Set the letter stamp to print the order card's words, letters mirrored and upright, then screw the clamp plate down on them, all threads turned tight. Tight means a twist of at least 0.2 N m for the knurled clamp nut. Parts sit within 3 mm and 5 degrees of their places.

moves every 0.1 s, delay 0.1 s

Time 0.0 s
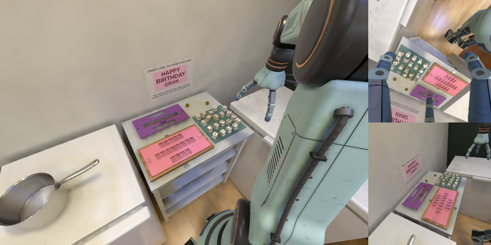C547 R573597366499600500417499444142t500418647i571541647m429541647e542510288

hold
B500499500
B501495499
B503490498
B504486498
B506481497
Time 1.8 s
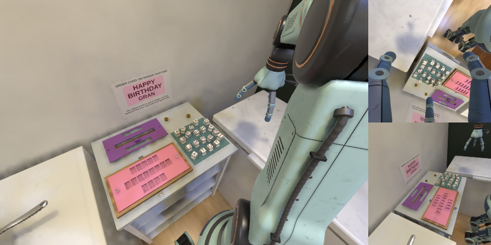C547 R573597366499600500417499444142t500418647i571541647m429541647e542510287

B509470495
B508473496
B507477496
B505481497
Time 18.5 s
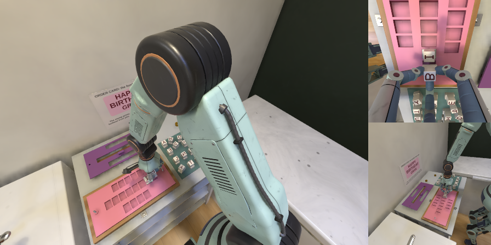C547 R465664327499600500493500600023t500480646i519510646m486509644e500526300

hold
hold
R499505499
R499510498499500501500t500508497i492492495m504497498
R499510499i491492495
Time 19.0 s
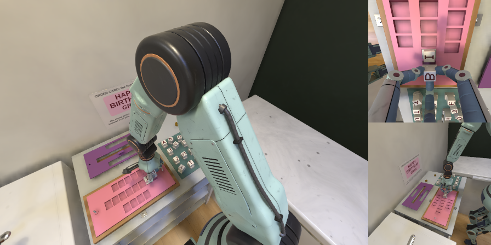C547 R464665326499600500493500600023t500480646i518510646m485509644e499526301

R500508500
R500507500m504497498
R500507499t500509496i491491495
R500505500
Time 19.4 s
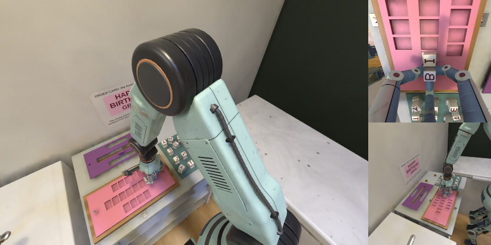C547 R464669326499600499493501600023t500480646i518510646m485508644e497528302

hold
hold
hold
Rt500504499i495495498m502498499
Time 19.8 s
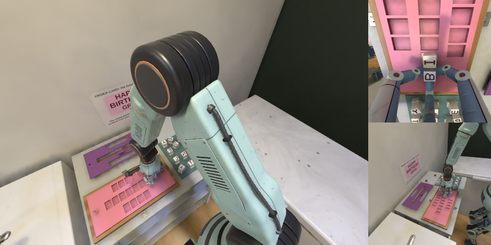C547 R464670326499600499493501600022t500480646i518510646m485508644e497529303

Rt500501500i499500500m501500500
Rt500498500i502501500m498501500
Rt500497500i503501500m497502500
hold
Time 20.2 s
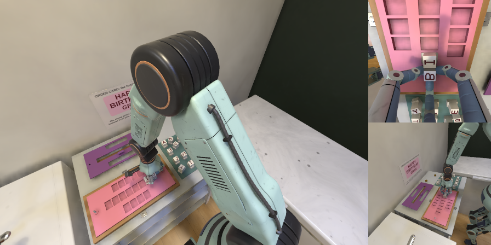C547 R464670326499600499493501600025t500479647i519511646m485509645e497529303

hold
Rt500498500m498501501
Ri500501500m497501501
Rm497502502
Rm497502501
Ri501500500m498501501
Ri501500500
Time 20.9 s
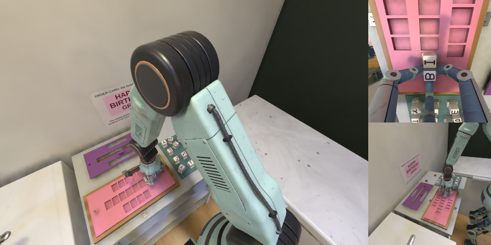C547 R464670326499600499493501600033t500475647i521512646m479512646e497529303

hold
R500495500
R500486500
R506480504500498500500
R515478511500493500500
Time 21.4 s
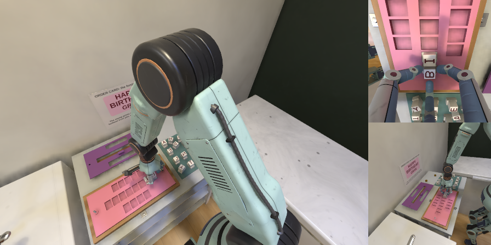C547 R464667326498600499493501600034t500475647i522512646m479512646e498527302

R527483521500487500500
R540490530500482499500
R548497536500478499500
R550500538501477499500
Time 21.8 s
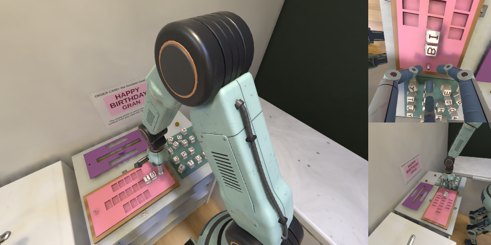C547 R475660334498600499475501597034t500475647i522512646m479512646e507523302

R550500539501477499500
R550500538501477499500
R550500538501476499500
R549500538501477499500
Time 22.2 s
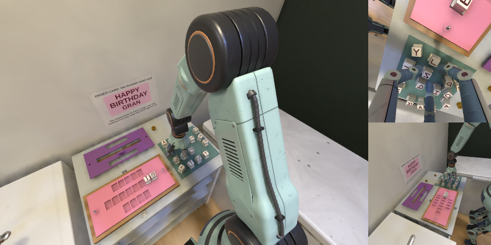C547 R497660351499600499444500583034t500475647i522512646m478512646e517523309

R550500538501477499500
R548500537501477499500
R543503533501480498500
R535508527501484498500
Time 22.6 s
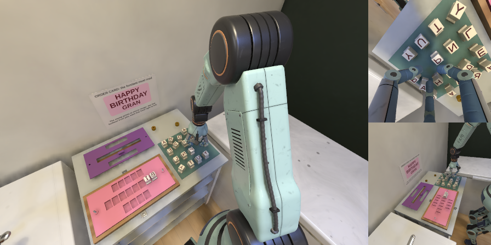C547 R518660367499600499419499559034t500475647i522512646m478512646e526526317

R524512518501489499500
R512513510501494499500
R504510504
hold
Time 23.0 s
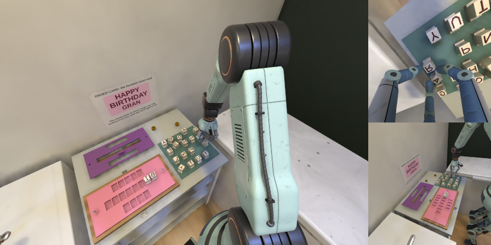C547 R529664375500600500410500544034t500475647i522512646m478512646e531530323

R500501500500500500500
hold
hold
hold
R500508501
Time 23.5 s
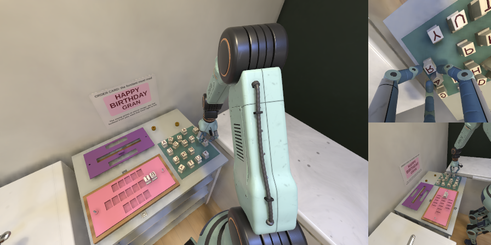C547 R529665375500600500410500543034t500475647i522512646m478512646e531531324

R500516501
R500518500
R500513500
R500508500
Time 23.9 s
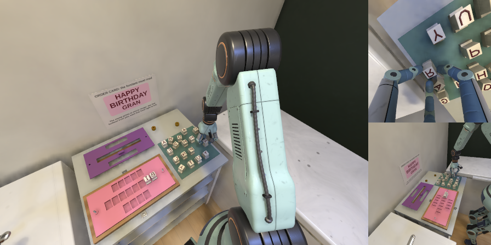C547 R529670375500600500410500543034t500475647i522512646m478512646e531534327

hold
hold
Rt500505500i496498500m504498500
hold
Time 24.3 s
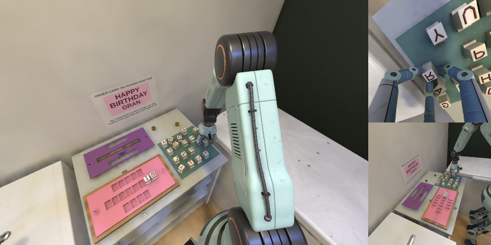C547 R529672376500600500410500543034t500475647i522512646m478512646e530536329

Ri496498500m504498500
Rt500502499i497499499m503498499
Rt500505498i494497497m507496497
Rt500508496i490495495m510494495
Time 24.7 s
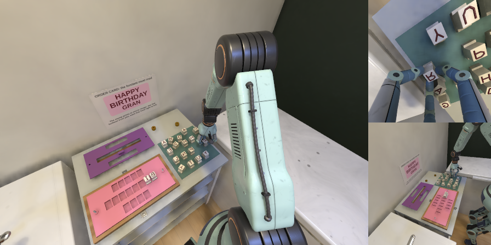C547 R529672376500600500410500543027t500479647i519511647m481511647e530536329

Rm510494495
R499500499t500505498i495497498m506496497
hold
Rm506495497
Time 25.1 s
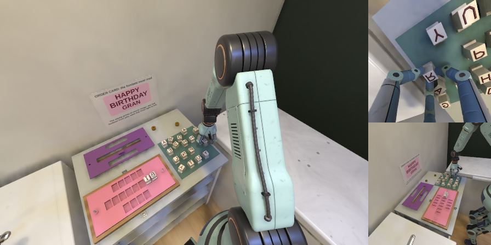C547 R529672375500600500410500543025t500480646i518510645m482511646e530536329

hold
hold
R500491500
R500481499
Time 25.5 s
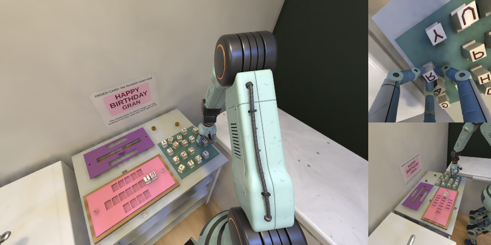C547 R529672375500600500410500543025t500480646i518510646m482511646e530536329

R497469497
R491464493
R478472483
R464482473
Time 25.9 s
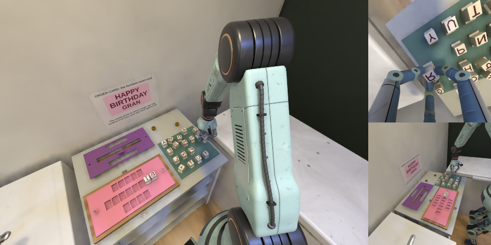C547 R526659373500600501410500543025t500480646i518510646m482511646e530528321

R455493467
R452498465
R450500463
R451501463i494497497m507494496
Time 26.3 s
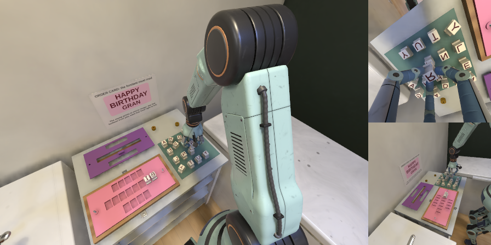C547 R507656359501600500410500543025t500480646i518510646m482511646e523523311

R451501462t500507497i493496497m508493495
R450500462i492496497m509493495
R450500464
R450501464
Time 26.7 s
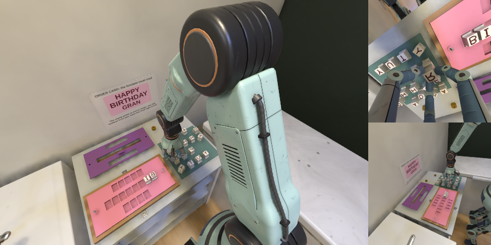C547 R485656343501600501410501543025t500480646i517510645m482510646e514521303

R450501463
R451500463
R453501465
R456504467
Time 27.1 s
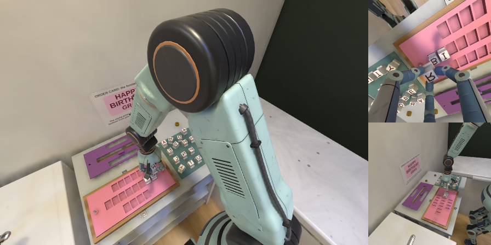C547 R464656327501600501410501543025t500480646i517510646m482510646e505521297

R466512476
R479520486
R490520493
R497515498t500505498i496498498m505495497
